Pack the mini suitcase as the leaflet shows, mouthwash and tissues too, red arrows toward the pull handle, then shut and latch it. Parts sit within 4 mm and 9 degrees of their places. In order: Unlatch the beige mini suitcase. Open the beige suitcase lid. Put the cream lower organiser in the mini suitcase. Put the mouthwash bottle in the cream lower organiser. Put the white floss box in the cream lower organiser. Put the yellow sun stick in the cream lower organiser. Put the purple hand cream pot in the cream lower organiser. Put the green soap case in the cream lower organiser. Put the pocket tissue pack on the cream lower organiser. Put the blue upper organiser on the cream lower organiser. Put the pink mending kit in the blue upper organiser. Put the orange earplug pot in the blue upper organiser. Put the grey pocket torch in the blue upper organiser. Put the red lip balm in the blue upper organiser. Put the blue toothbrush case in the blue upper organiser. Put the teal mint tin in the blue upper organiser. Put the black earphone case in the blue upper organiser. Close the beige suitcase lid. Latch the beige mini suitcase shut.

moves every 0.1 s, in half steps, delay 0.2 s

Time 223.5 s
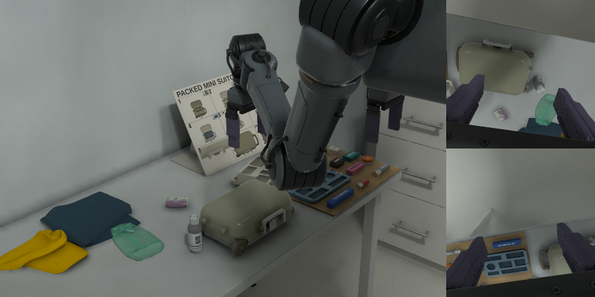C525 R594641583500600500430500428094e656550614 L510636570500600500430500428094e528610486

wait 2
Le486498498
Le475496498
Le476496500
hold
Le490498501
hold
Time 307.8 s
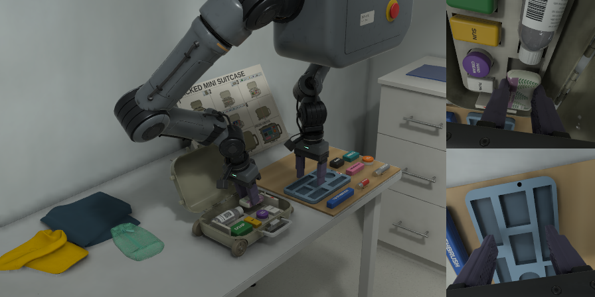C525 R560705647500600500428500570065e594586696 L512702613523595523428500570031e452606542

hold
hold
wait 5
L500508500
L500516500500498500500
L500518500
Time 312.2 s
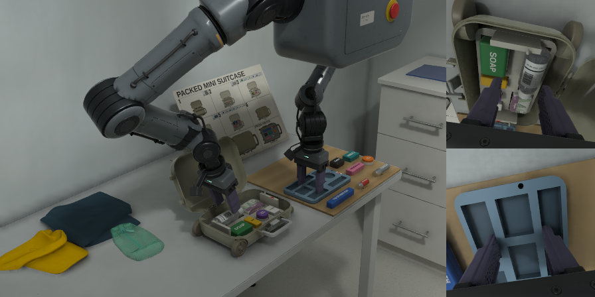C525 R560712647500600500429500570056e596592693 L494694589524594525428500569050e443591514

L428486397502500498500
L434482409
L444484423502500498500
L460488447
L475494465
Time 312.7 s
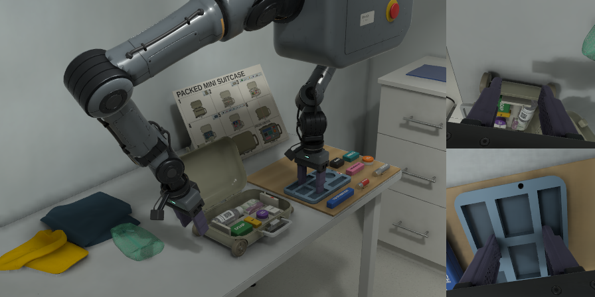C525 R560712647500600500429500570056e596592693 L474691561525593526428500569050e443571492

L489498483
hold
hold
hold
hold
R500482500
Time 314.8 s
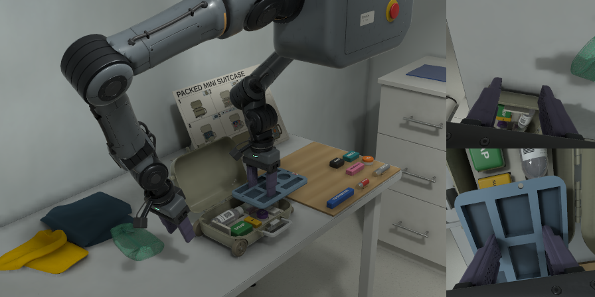C525 R517693607500600500428500569056e554599670 L468689552526593527428500569050e444565487

R446504451 L500500500
R467506470
R486506488
hold
hold
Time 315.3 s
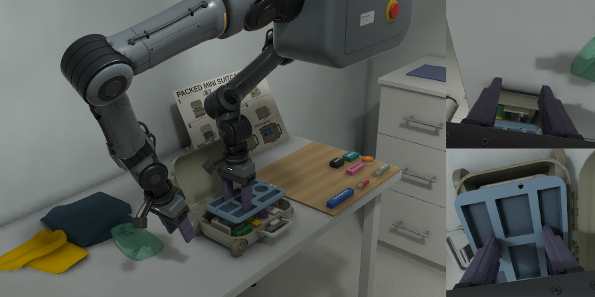C525 R502694593500600500428500569056e540599651 L468689552526593527428500569050e444565487

hold
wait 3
R502500502
hold
hold
hold
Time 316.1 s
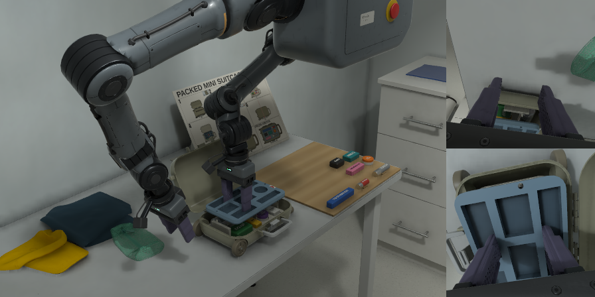C525 R502694593500600500428500569056e540599651 L468689552526593527428500569050e444565487

R498508498
R496516499502500500500
R498518500
R500516500
R500514500
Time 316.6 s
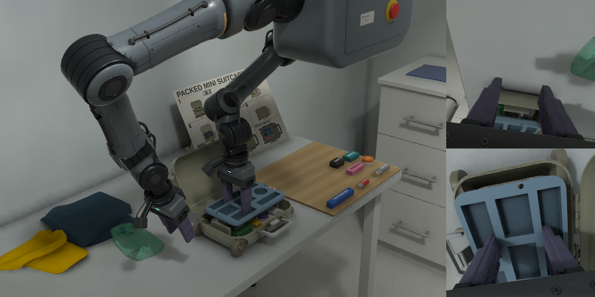C525 R502696593500600500428500569056e540600650 L468689552526593527428500569050e444565487

R500510500
R500506500
hold
hold
hold
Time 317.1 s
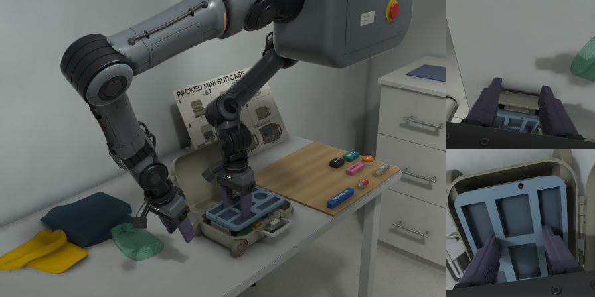C525 R502699593500600501428500569056e540601649 L468689552526593527428500569050e444565487

R500500500500500500510
R500500500500500500506
hold
hold
hold
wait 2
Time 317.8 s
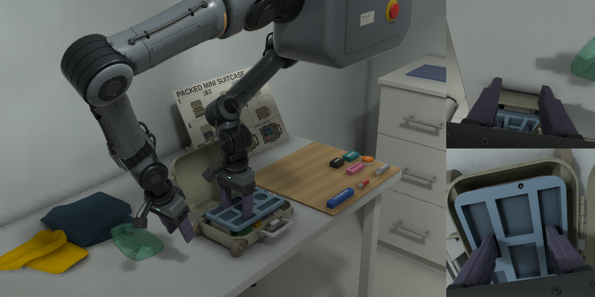C525 R502699593500600501428500569063e540601649 L468689552526593527428500569050e444565487

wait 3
R500482500
R503464504500500500497
R521458519
R544460538
R572476560e530476580
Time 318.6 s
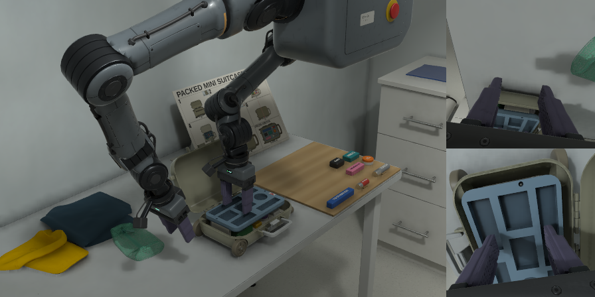C525 R503694594500600500428499569062e540599650 L467689552526593527428500569050e444565487

R590492576500500498495e546474592
R597500583
R597502581500500498497
R597504579
R595504581500500500500
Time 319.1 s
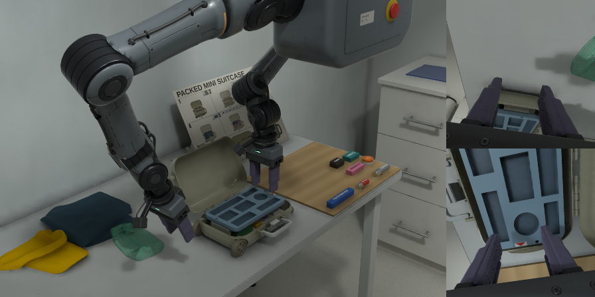C525 R525690612500600501428500569051e552595672 L468689552526593527428500569050e444565487

R595508581
R597510579500500500496
R595512579
R595516579
R595516579e637464526
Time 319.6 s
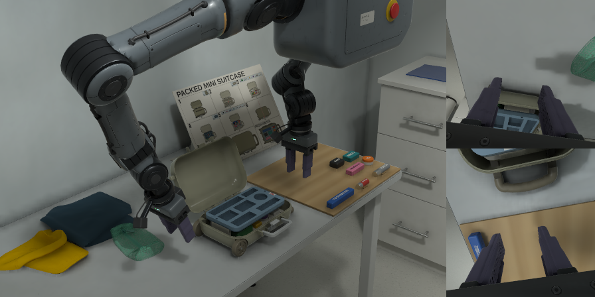C525 R551691635500600501428499569047e579588692 L468689552526593527428500569050e444565487

R595516579498500500497e641462513
R597516579e639460498
R593514579e626458488
R595516579
R590516578500500500497
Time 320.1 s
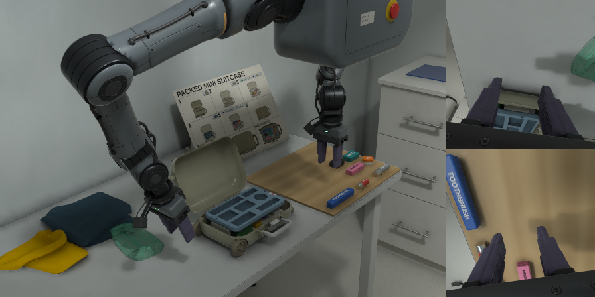C525 R578696657500600500428500570044e616577699 L468689552526593527428500569050e444565487

R581518569
R565522555
R539528533
R516530514
R503518504
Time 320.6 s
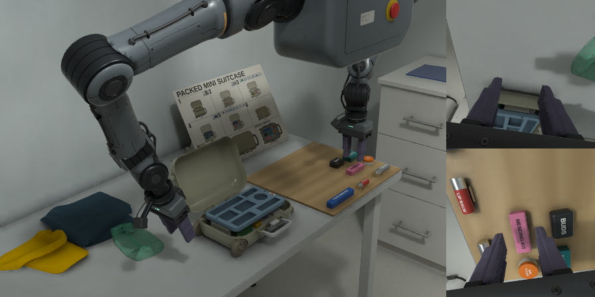C525 R599701675500600500428500570041e637568694 L468689552526593527428500569050e444565487

hold
R502500500
hold
R500502500
R500510500
R502520500502502502500
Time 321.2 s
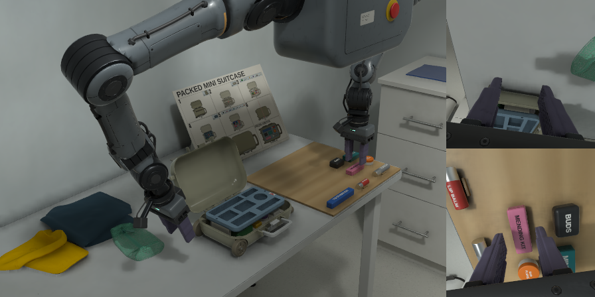C525 R600705676500600500428500570041e636570694 L468689552526593527428500569050e444565487

R502524500
R500522500500500500478
R498514500
R500508500
hold
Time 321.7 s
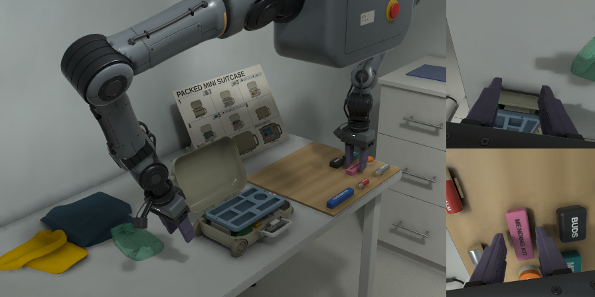C525 R601710676500600501429499570041e634573694 L468689552526593527428500569050e444565487

R500500500
hold
hold
R500500500500500500493
R500500500500500500504
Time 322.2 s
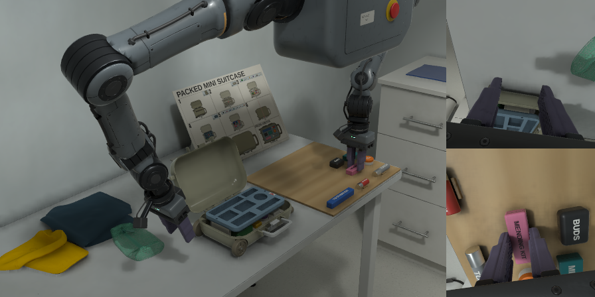C525 R601711676500600501429499570025e633574694 L468689552526593527428500569050e444565487

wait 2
R500482500
R498462498
R493444491
R481436479
R453450454
R427472430e452522517
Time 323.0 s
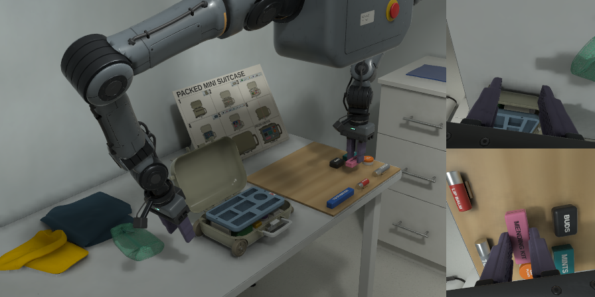C525 R599701675500600501429499570025e637569694 L468689552526593527428500569050e444565487

R415484418e427538523
R415484418
R417484419
R417486417
R417486415
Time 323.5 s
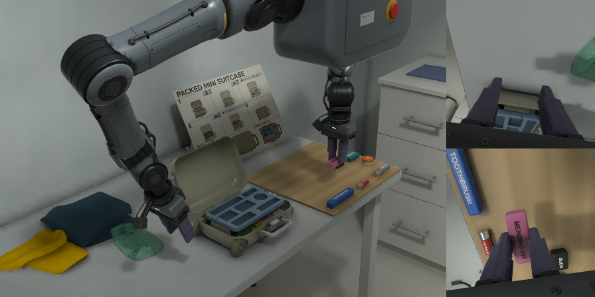C525 R579693655500600501429499570025e625574697 L468689552526593527428500569050e444565487

R417486417
R417486419
R417486417e371548458
R417490417
R415492418
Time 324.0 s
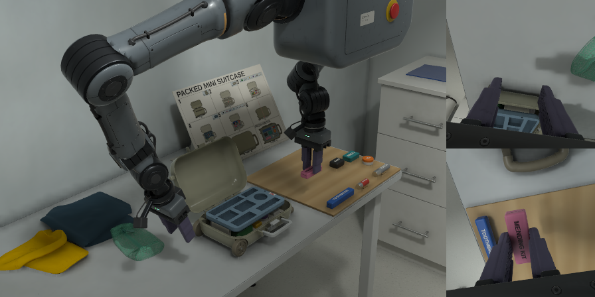C525 R556689632500600500429499570025e595590694 L468689552526593527428500569050e444565487

R417496417e383526430
R417498417e374502430 L500500500
R415498418e375486423
R415500418e393486419
R417500417e404480413
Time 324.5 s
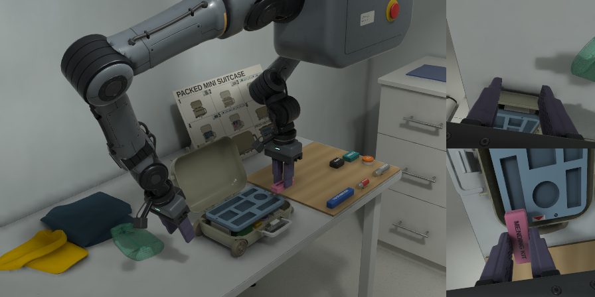C525 R532688608500600501429499570025e560598676 L468689552526593527428500569050e444565487

R419500419e422484410
R424500424
R436504435
R457514458e488512447
R479522481e504518471
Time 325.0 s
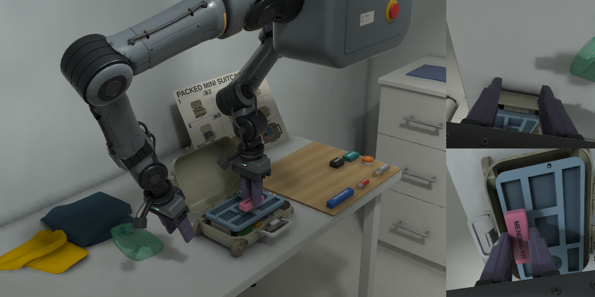C525 R510688586500600501429500570025e536594652 L467689552526593527428500569050e444565487

R495516497
hold
hold
R500500500
R500502500
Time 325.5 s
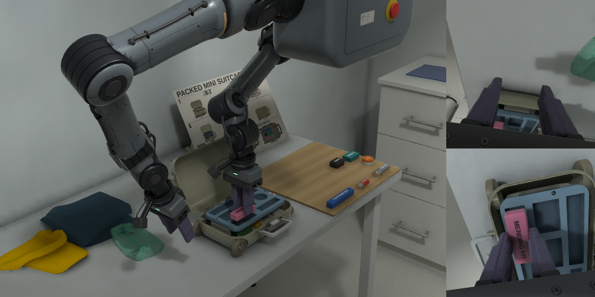C525 R506692582500600500429500570025e535596644 L467689552526593527428500569050e444565487

R502510500
R502516500500498500500
R502516500
R500514500
R500514500
R500512500500500500510
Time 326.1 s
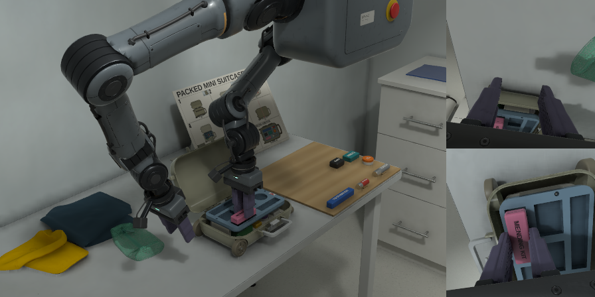C525 R506695582500600500428500569025e535597644 L468689552526593527428500569050e444565487

R500508500500500500505
R500502500
hold
hold
hold
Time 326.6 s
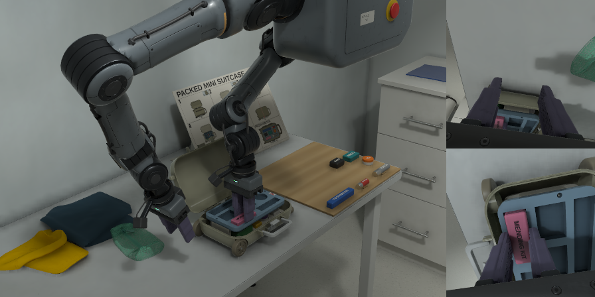C525 R506697582500600501428499570026e536598643 L467689552526593527428500569050e444565487

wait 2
R502482502
R509466507500504500503
R531466532500514500500
R555476559500524500505
R576490580500530500500
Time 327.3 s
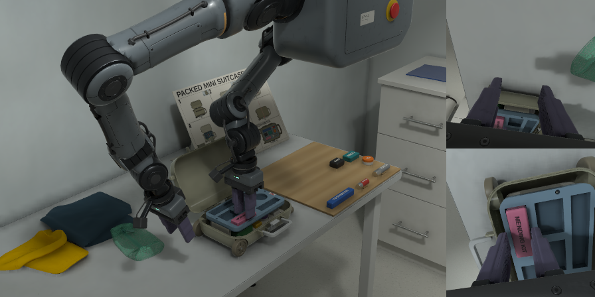C525 R507693583500600500429500570030e536597645 L467689552526593527428500569050e444565487

R588498588500536500503
R592500591500538498500
R593502593500538498500
R593502593500538500500
R594504591500538500504
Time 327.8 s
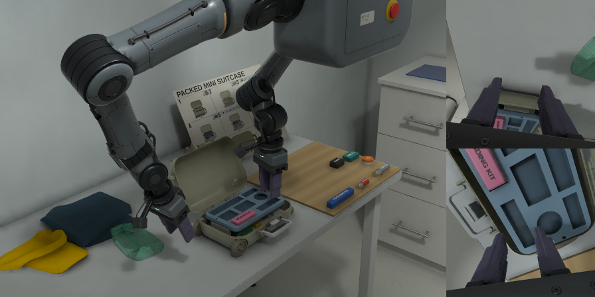C525 R528690604500600500453500588038e552598670 L468689552526593527428500569050e444565487

R592508590500538500500
R590510590500538500500
R592510590500538498500
R592512591500538500504
R590514590500538500500
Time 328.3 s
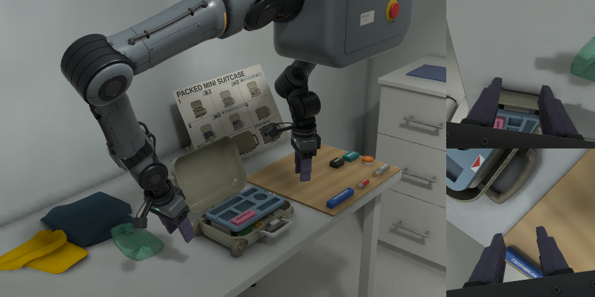C525 R553691630500600500488500599042e586592692 L467689552526593527428500569050e444565487

R592512591500538500500
R590512590500538500500
R590512590500538500503
R590514590500538502500
R590512592500538502500
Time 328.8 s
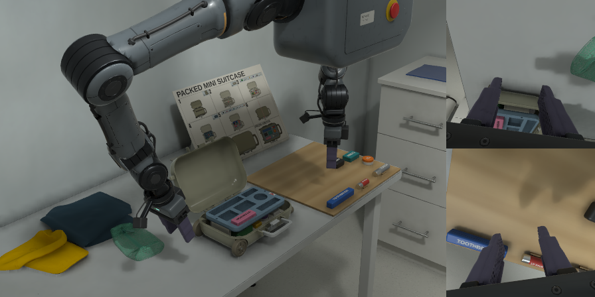C525 R579695655500600500525500597046e623577697 L468689552526593527428500569050e444565487

R590512592500538500500
R588512590500538500500
R578516577500534500500
R566520565500526500503
R538526541500516500500e494504503
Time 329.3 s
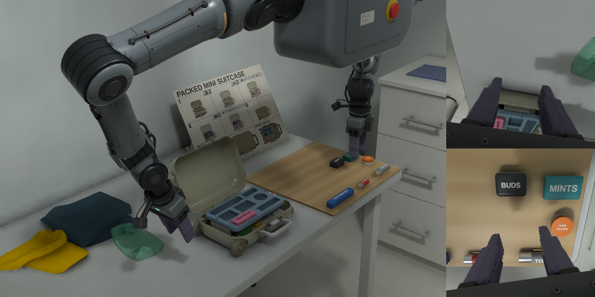C525 R604698681500600500559500581049e644564691 L467689552526593527428500569050e444565487

R517528518502508500500e483512509
R503520506
R502508500500500500500
R502500500
hold
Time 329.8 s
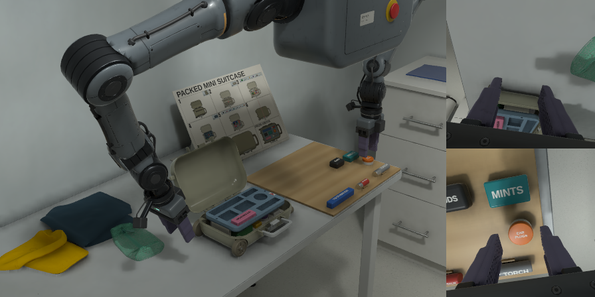C525 R614704690500600501570500572052e644565691 L467689552526593527428500569050e444565487

hold
hold
hold
R500510498
R500520498
R500524498
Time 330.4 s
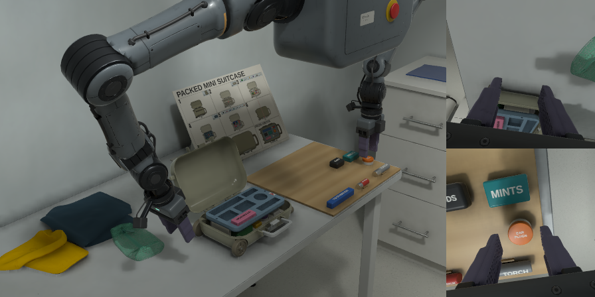C525 R614704690500600500570500572052e644565691 L467689552526593527428500569050e444565487

R500522500500502500476
R500514500
R500506500500500500500
R500502500
R500502500
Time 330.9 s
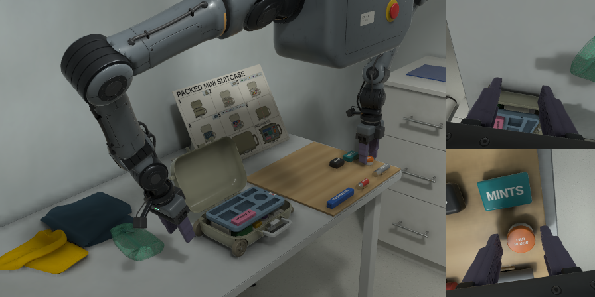C525 R614710690500600500570500571047e641569692 L467689552526593527428500569050e444565487

hold
hold
R500502500500500500504
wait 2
R500484500
R498462498
R491444491
R475436479
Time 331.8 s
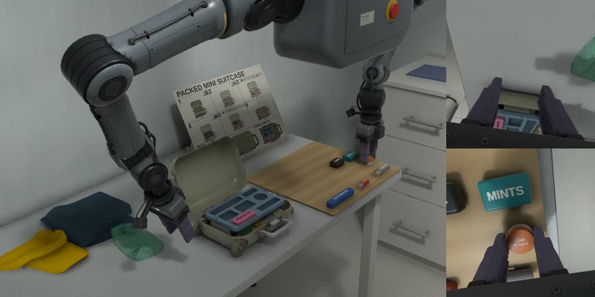C525 R614709690500600500570500571036e641568692 L467689552526593527428500569050e444565487

R445452456
R419476433
R406488423
R406488423e439536525
R408488425e429538527
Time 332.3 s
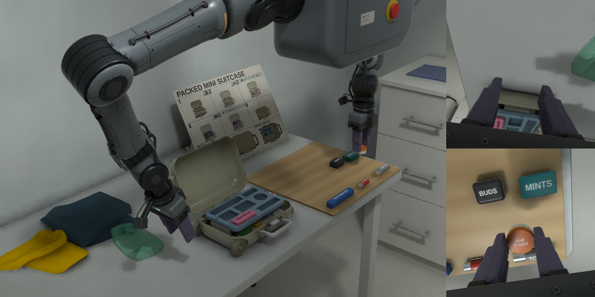C525 R603696681500600500570500571036e645563691 L468689552526593527428500569050e444565487

R408488425e418546522
R407490421
R408490423
R408488423
R408488425
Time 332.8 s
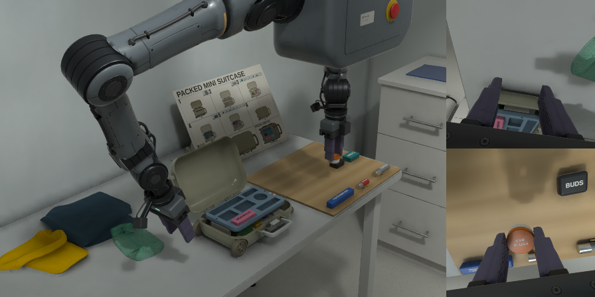C525 R577692659500600500570500571036e624575697 L468689552526593527428500569050e444565487

R408490425e374550482
R408490423
R408488423
R410490422
R408494425
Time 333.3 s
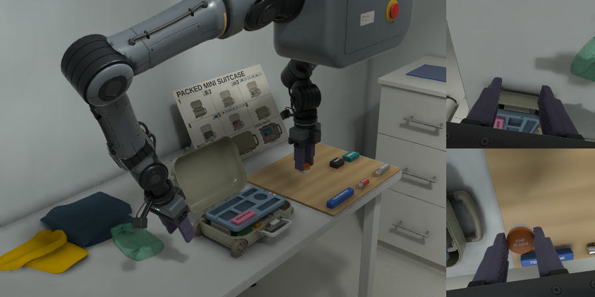C525 R551689638500600500570500571036e592590694 L467689552526593527428500569050e444565487

R408496425e382512439
R415500430e386496440
R426504440e415498442
R456516462
R479524483
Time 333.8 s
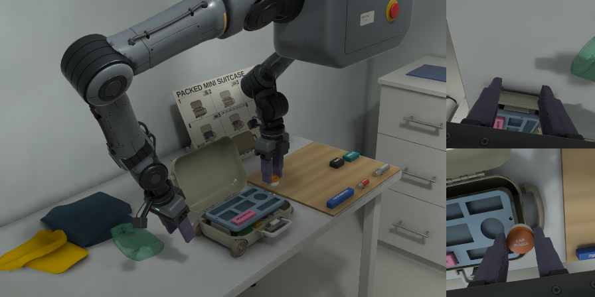C525 R526688617500600500570500571036e560596678 L467689552526593527428500569050e444565487

R495516495
R500504498
hold
hold
R498508500500498500500
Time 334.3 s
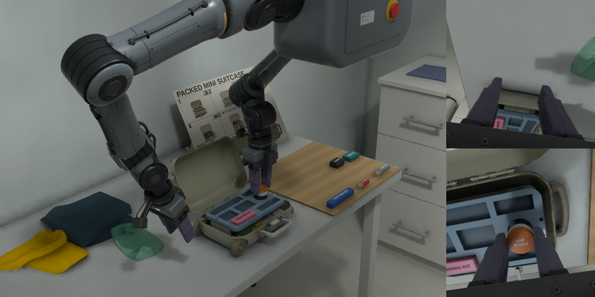C525 R519691611500600500570500571036e554597671 L467689552526593527428500569050e444565487

R498516500
R500518500
R500516502
R500514500
R500512500500500500510
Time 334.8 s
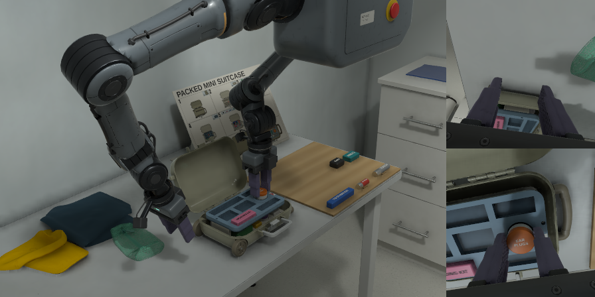C525 R519695611500600500569500572036e554598671 L468689552526593527428500569050e444565487

R500506500500500500506
hold
hold
hold
hold
